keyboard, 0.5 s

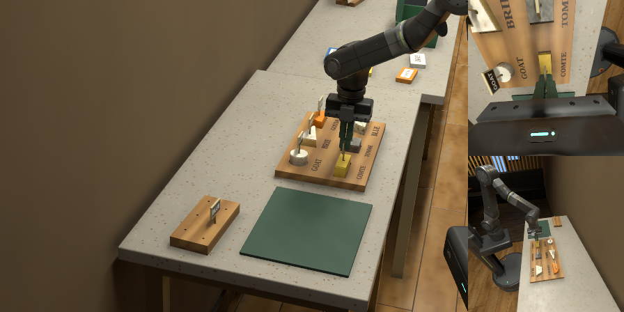R 304 894 1735, -1 100 -5, 95 0 -30, 3. Base. Camera 991, 1 48 88, 100 -3 0

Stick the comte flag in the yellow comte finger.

> f6 w1 x3
